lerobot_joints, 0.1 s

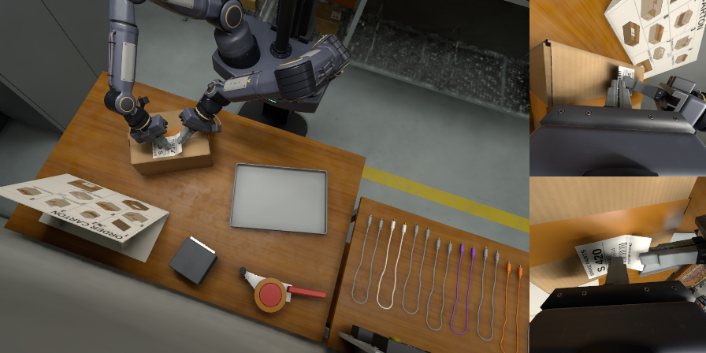R joints 19 44 15 84 -3 52 -41, 539 -186 942, 2 47 -88, -57 73 38, 0. L joints -19 62 27 107 -135 47 9, 502 -149 954, 71 -37 -60, 37 -53 76, 1. Torso joints 564. Base. Camera 826 261 1937, -32 -9 -94, -42 90 6
{"right_j1.pos": 18.7, "right_j2.pos": 44.3, "right_j3.pos": 15.0, "right_j4.pos": 84.4, "right_j5.pos": -2.8, "right_j6.pos": 52.3, "right_j7.pos": -41.0, "right_grip.pos": 0, "left_j1.pos": -19.3, "left_j2.pos": 61.5, "left_j3.pos": 26.9, "left_j4.pos": 106.6, "left_j5.pos": -134.7, "left_j6.pos": 47.2, "left_j7.pos": 9.4, "left_grip.pos": 1, "t1.pos": 563.6, "forward.pos": 0.0, "left.pos": 0.0, "turn_left.pos": 0.0}

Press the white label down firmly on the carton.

{"right_j1.pos": 18.7, "right_j2.pos": 44.9, "right_j3.pos": 14.9, "right_j4.pos": 84.4, "right_j5.pos": -3.0, "right_j6.pos": 51.9, "right_j7.pos": -41.1, "right_grip.pos": 0, "left_j1.pos": -19.3, "left_j2.pos": 61.1, "left_j3.pos": 27.1, "left_j4.pos": 106.9, "left_j5.pos": -134.8, "left_j6.pos": 47.2, "left_j7.pos": 9.5, "left_grip.pos": 12, "t1.pos": 563.4, "forward.pos": 0.0, "left.pos": 0.0, "turn_left.pos": 0.0}
